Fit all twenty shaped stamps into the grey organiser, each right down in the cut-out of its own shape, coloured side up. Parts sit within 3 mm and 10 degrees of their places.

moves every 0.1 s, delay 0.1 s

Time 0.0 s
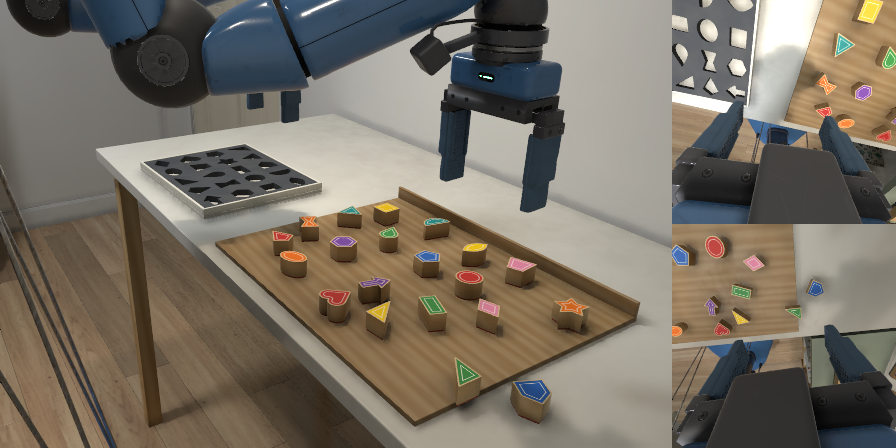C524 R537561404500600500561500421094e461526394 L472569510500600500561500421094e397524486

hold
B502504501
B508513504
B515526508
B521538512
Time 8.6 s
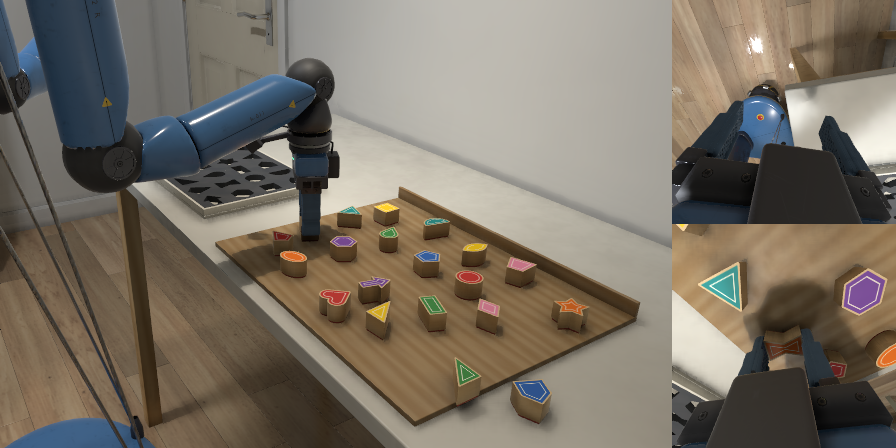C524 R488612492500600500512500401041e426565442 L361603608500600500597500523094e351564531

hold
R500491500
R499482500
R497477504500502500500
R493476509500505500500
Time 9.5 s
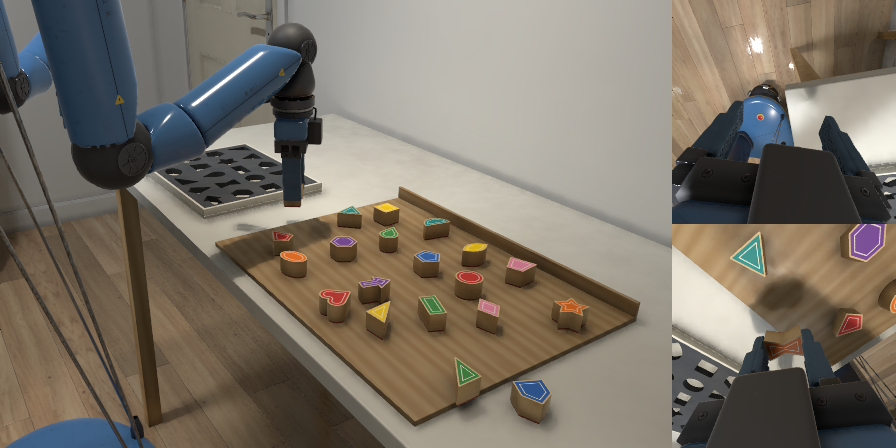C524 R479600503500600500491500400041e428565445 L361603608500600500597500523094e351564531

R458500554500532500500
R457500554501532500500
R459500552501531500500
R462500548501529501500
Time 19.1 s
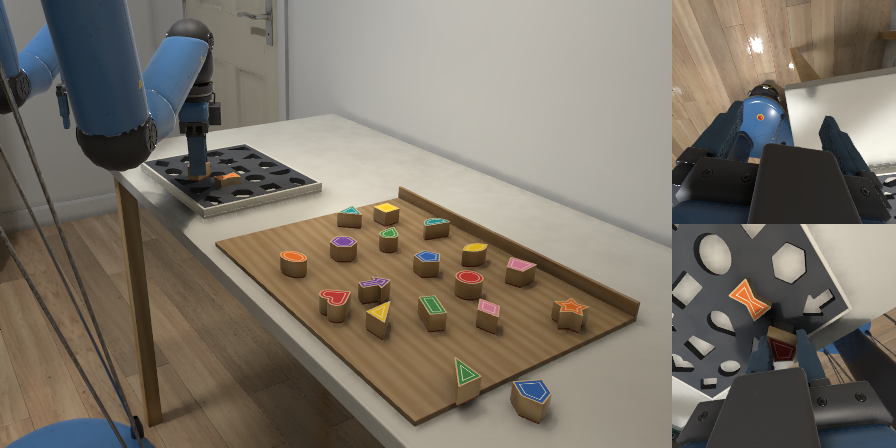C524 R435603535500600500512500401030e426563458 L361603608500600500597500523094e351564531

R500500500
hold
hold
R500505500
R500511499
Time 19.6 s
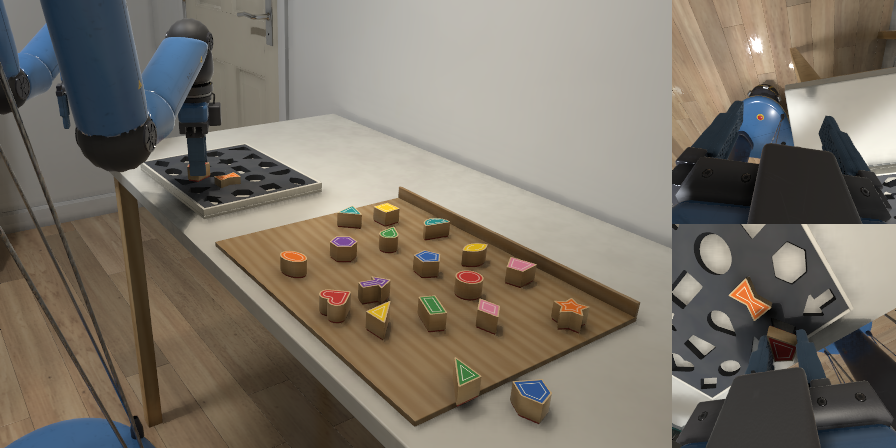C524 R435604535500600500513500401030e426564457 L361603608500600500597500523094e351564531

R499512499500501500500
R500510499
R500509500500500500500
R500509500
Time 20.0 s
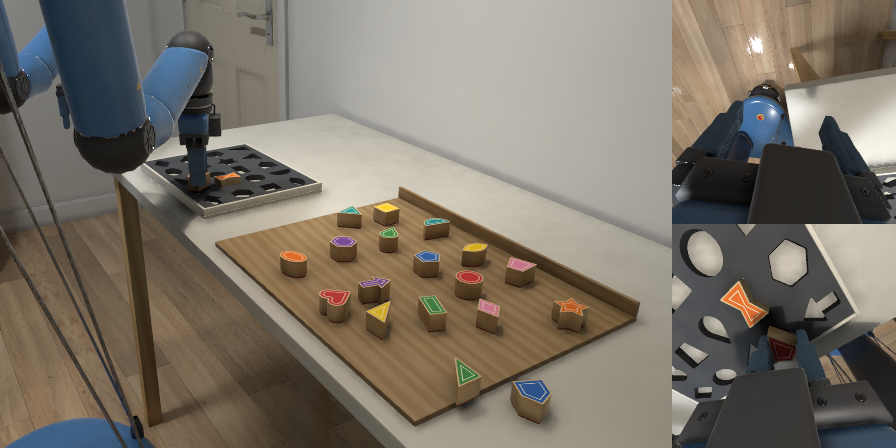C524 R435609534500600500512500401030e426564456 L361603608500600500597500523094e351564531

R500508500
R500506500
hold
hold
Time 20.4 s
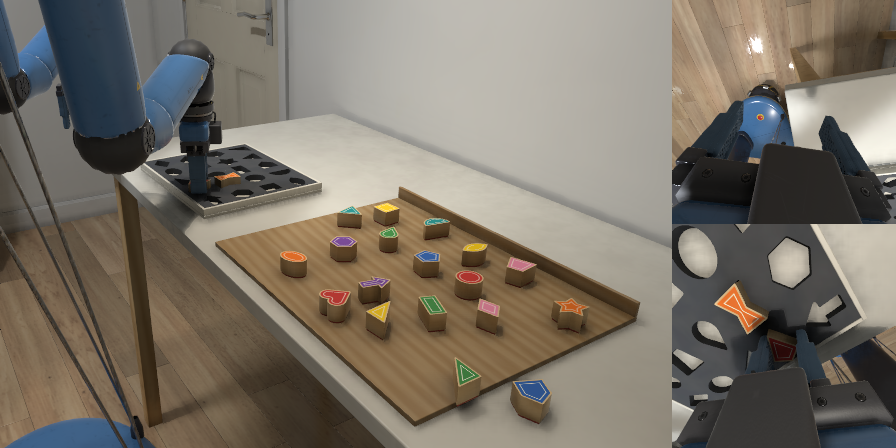C524 R435612535500600500512500401030e425564456 L361603608500600500597500523094e351564531

R500500500500500500506
hold
hold
hold
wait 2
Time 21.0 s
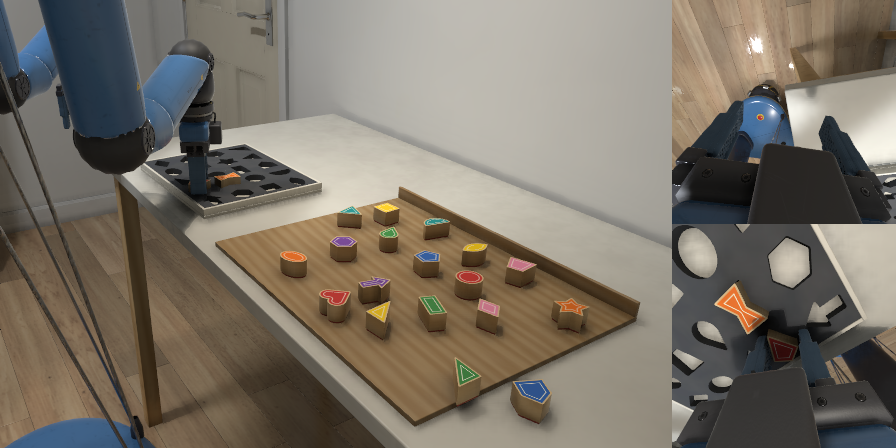C524 R435612535500600500512500401036e425564456 L361603608500600500597500523094e351564531

R500491500
R500482499
R504479499500499500500
R510482497500498500509
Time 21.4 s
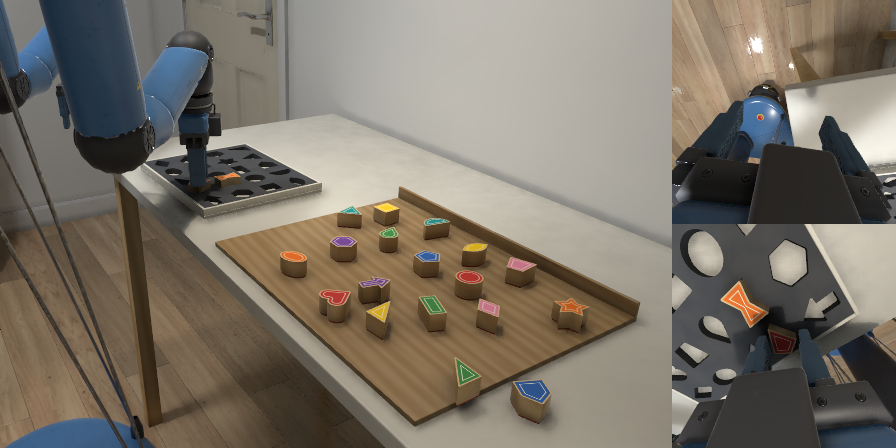C524 R435607534500600500512500401036e426564456 L361603608500600500597500523094e351564531

R522487493500496500500
R534492489500494500500
R547496486500492500500
R557499483499490500500
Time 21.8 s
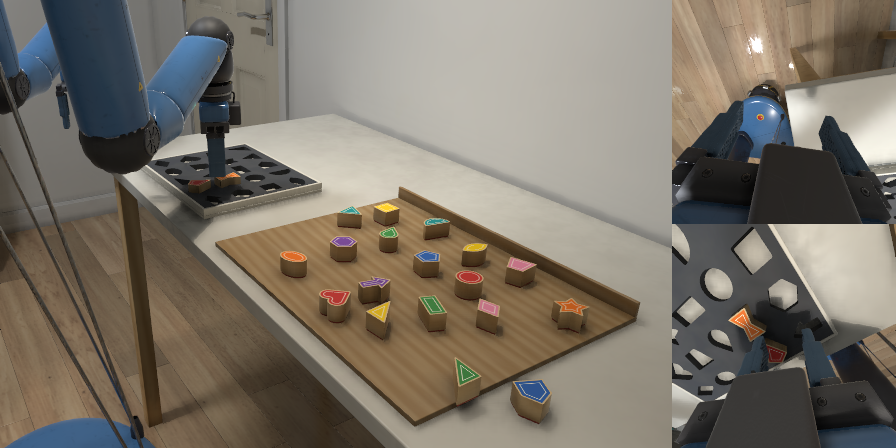C524 R447602531500600501519501402045e427564456 L361603608500600500597500523094e351564531

R561500481499489500500
R562500481500489499500
R562500481500489499500
R561500481500489499500
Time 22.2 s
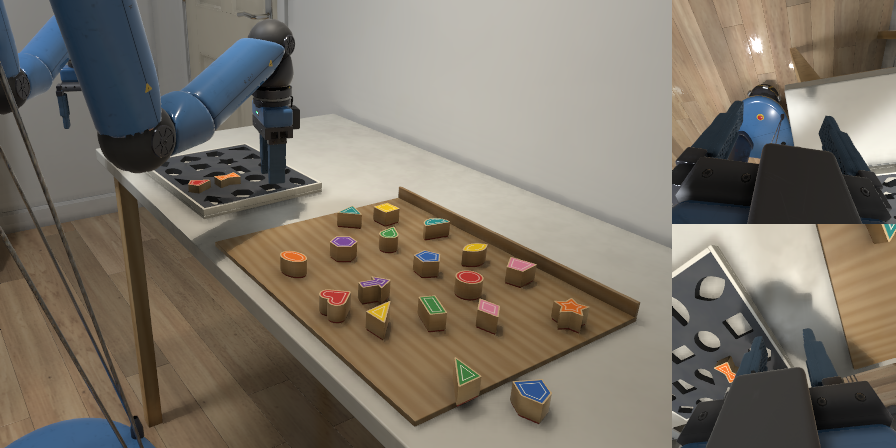C524 R474602523499600500535501406045e433563456 L361603608500600500597500523094e351564531

R561500482500489499500
R562500482499489499500
R560500482499490499500
R555500483500491499500
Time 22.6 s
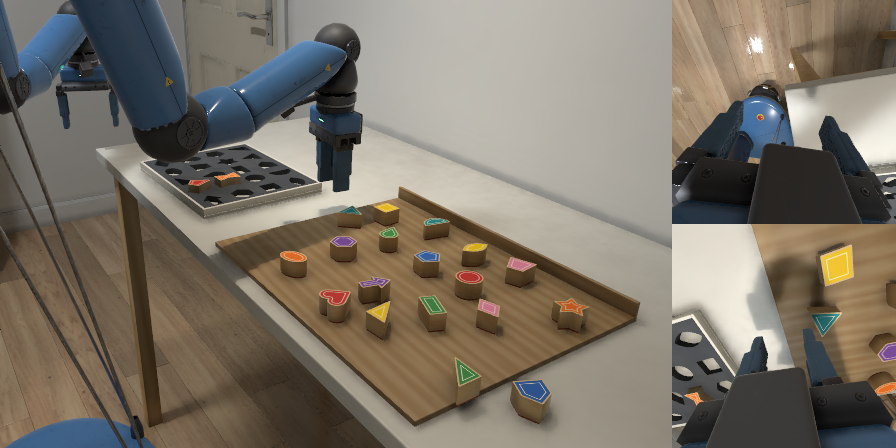C524 R501602515499600500550501414045e443561460 L361603608500600500597500523094e351564531

R545502486500492499500
R535504490500494499500
R522505494500496499500
R511504497500498499500
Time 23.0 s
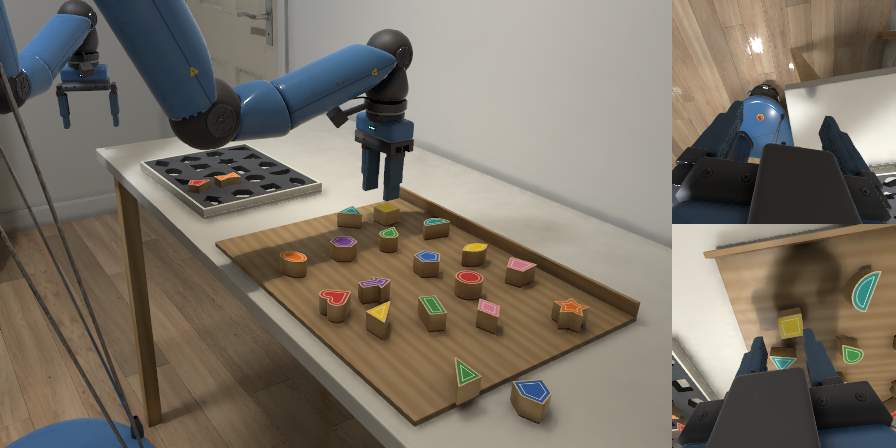C524 R519603509499600500559501419045e454557463 L361603608500600500597500523094e351564531

R504502498
R501501499
hold
R500500500
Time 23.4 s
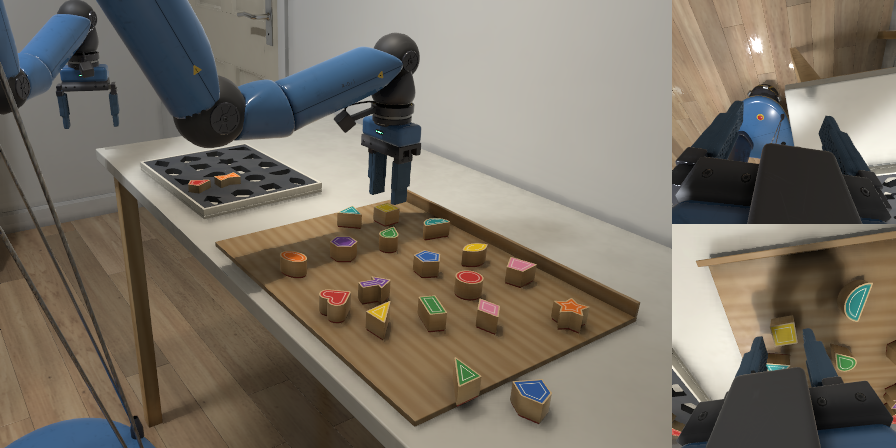C524 R520604508500600500560500420045e456556463 L361603608500600500597500523094e351564531

hold
hold
R500499501
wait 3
R500506500
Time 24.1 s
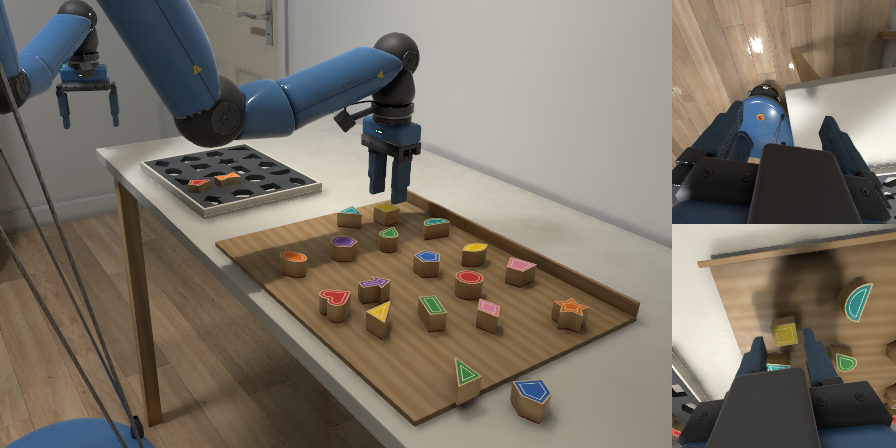C524 R521604509500600500560500420045e456556463 L361603608500600500597500523094e351564531

R500512500
R499514500
R500514500500500500491
R500511500
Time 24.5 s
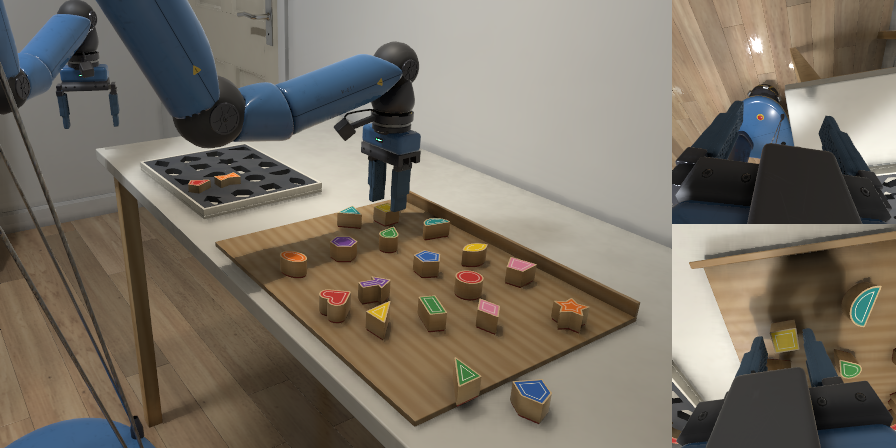C524 R521608509500600500560500420045e455556463 L361603608500600500597500523094e351564531

R500506500
hold
hold
R500500500500500500493
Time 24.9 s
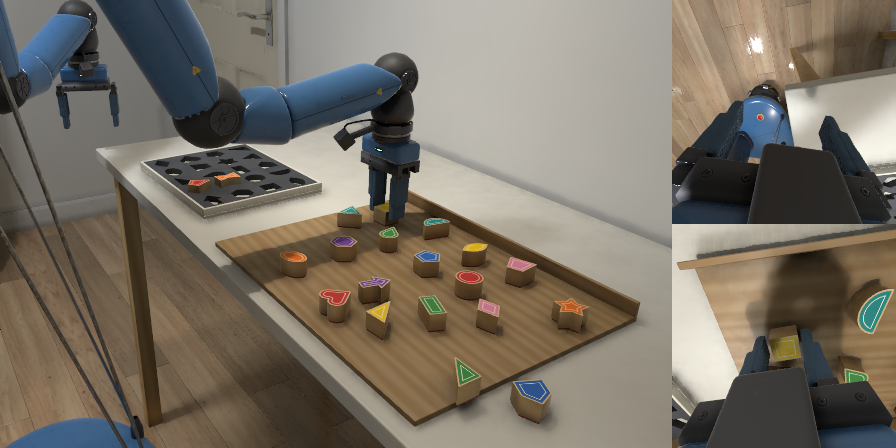C524 R521612509500600500560500420036e455557463 L361603608500600500597500523094e351564531

hold
hold
hold
R500491500
R499482500
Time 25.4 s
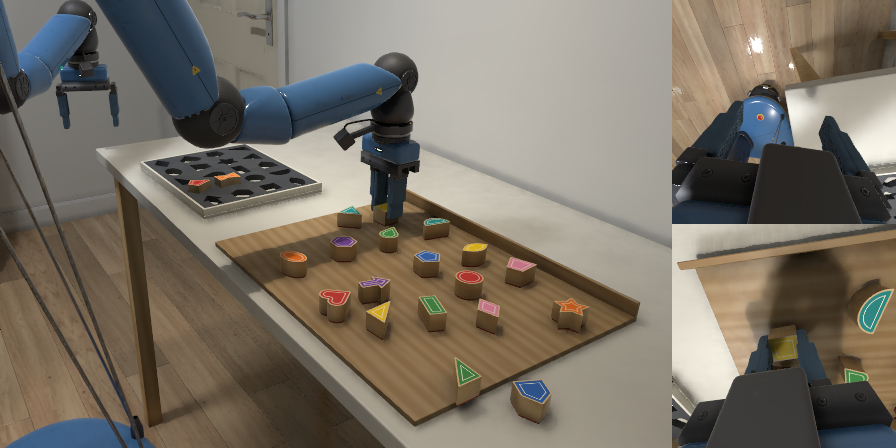C524 R521612509500600500560500420031e455556463 L361603608500600500597500523094e351564531

R496476502
R491475505
R480482512
R469491519
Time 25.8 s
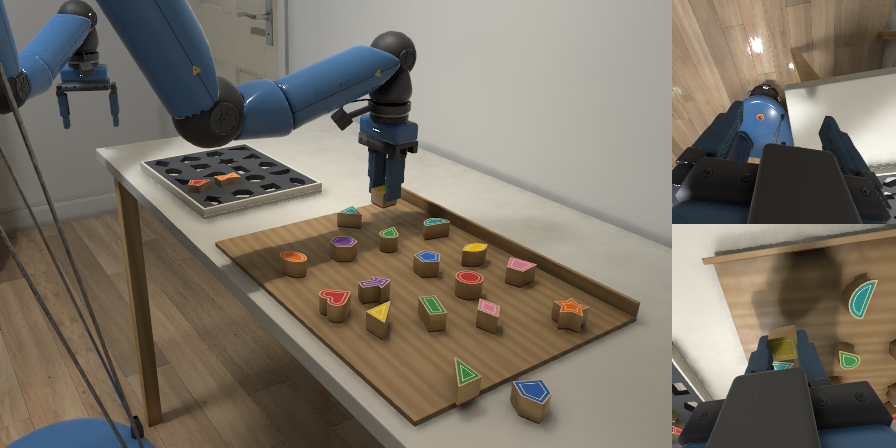C524 R519602510500600500560500420031e455557463 L361603608500600500597500523094e351564531

R458496526
R449499531500501500500
R445500533
R445500533500501500500
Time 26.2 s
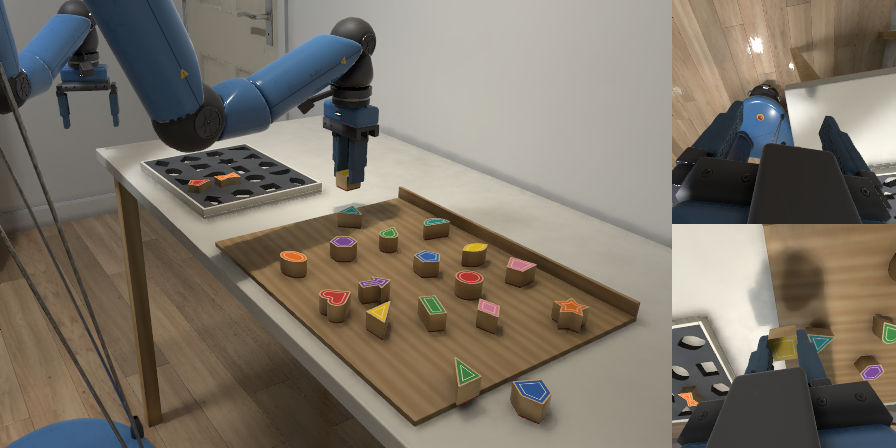C524 R501600521500600500560500420031e447559464 L361603608500600500597500523094e351564531

R448500532
R452501530500501501500
R461503525
R470504519
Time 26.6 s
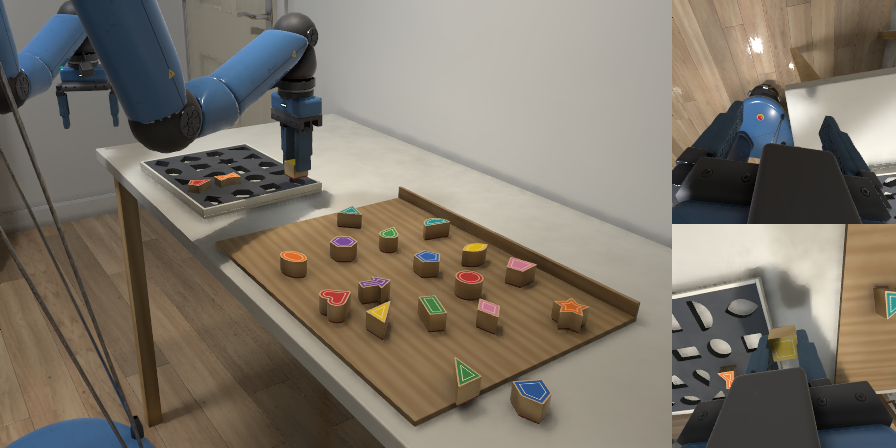C524 R478600535501600499559499419031e439560467 L361603608500600500597500523094e351564531

R480506512
R488506507
R494504503
R498502502
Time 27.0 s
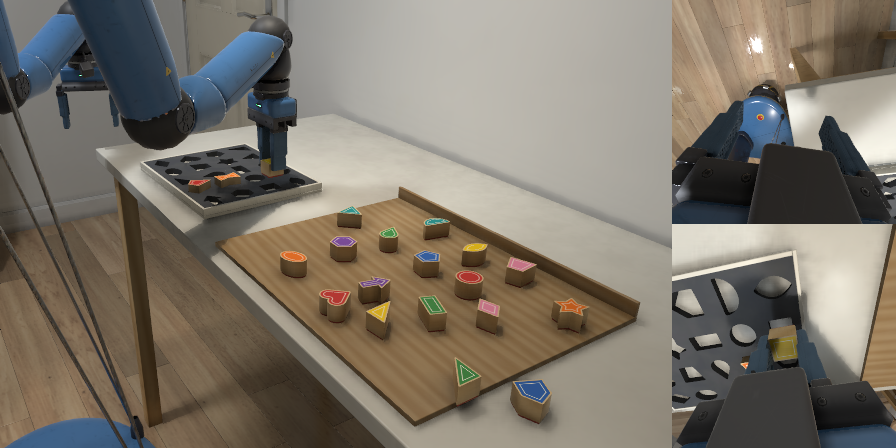C524 R468603541500600499558499419031e436559469 L361603608500600500597500523094e351564531

hold
R500500500
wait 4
R500500499
hold
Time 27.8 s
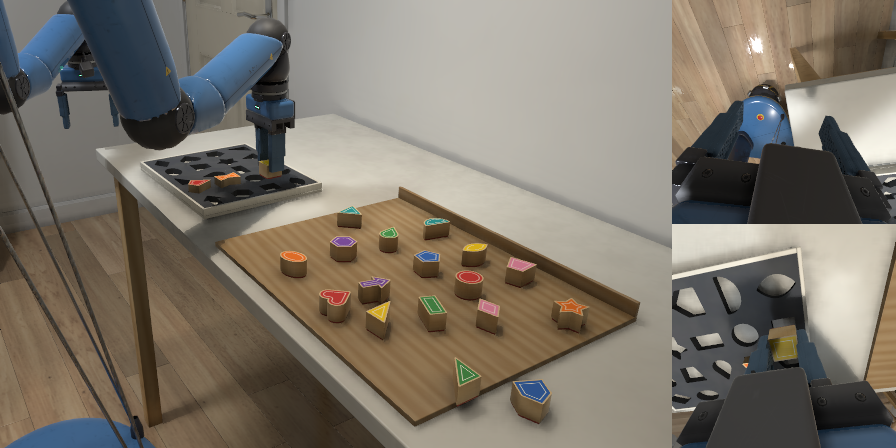C524 R468603541500600500558500419031e436559469 L361603608500600500597500523094e351564531

hold
hold
R499505500500501500500
R499511499
R500512499
